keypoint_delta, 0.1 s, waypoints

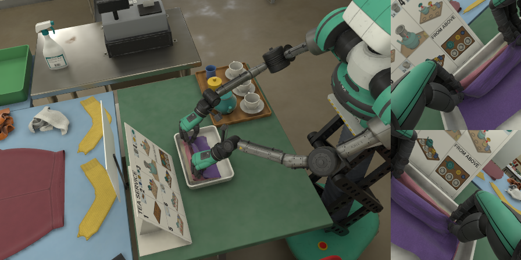R -118 1234 1080, -10 99 -11, -90 -13 -42, 0, tips 17 36 124, 21 50 125, 3 46 125, -13 47 122, -28 49 109. L -77 1234 922, -14 99 4, 99 14 2, 0, tips 17 -36 124, 22 -50 125, 4 -45 125, -12 -47 121, -28 -49 109. Base. Camera 1282, -5 73 68, 100 7 0

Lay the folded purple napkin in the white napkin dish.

R496504500500500500500500500t501515495i498488495m501496497r500500500l500500500 L497504498499499501499499501t500485495i498512495m500503498r500500500l500500500 B500500500
